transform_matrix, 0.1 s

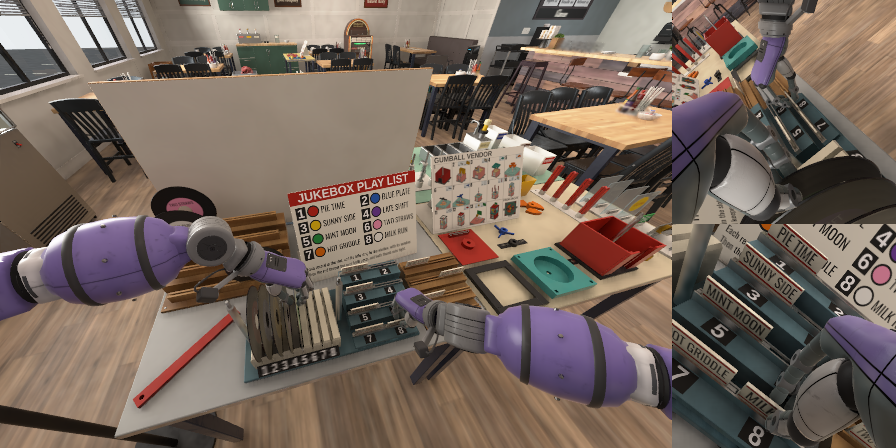R 427 -133 55, 4 3 -100, 89 46 5, 6, tips 15 36 125, 21 58 125, 4 55 124, -12 56 121. L 385 129 180, 1 -4 -100, -22 97 -4, 6, tips 15 -38 125, 21 -59 125, 4 -58 125, -13 -56 121. Base. Head 6 42. Camera 142 9 641, 73 8 -67, 11 -99 0
right matrix: -0.459 0.888 0.039 0.427 0.888 0.458 0.028 -0.133 0.008 0.047 -0.999 0.055; gripper: 0.006; thumb: 0.015 0.036 0.125; index: 0.021 0.058 0.125; middle: 0.004 0.055 0.124; ring: -0.012 0.056 0.121
left matrix: -0.975 -0.222 0.011 0.385 -0.222 0.974 -0.036 0.129 -0.003 -0.037 -0.999 0.180; gripper: 0.006; thumb: 0.015 -0.038 0.125; index: 0.021 -0.059 0.125; middle: 0.004 -0.058 0.125; ring: -0.013 -0.056 0.121
base: 0.000 0.000 0.000
head: 0.107 0.739

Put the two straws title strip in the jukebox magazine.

right matrix: -0.459 0.888 0.039 0.428 0.888 0.458 0.028 -0.134 0.007 0.047 -0.999 0.055; gripper: 0.016; thumb: 0.015 0.032 0.124; index: 0.021 0.061 0.125; middle: 0.004 0.065 0.126; ring: -0.012 0.061 0.121
left gripper: 0.015; thumb: 0.015 -0.032 0.125; index: 0.021 -0.062 0.125; middle: 0.004 -0.061 0.125; ring: -0.013 -0.062 0.121
head: 0.106 0.738
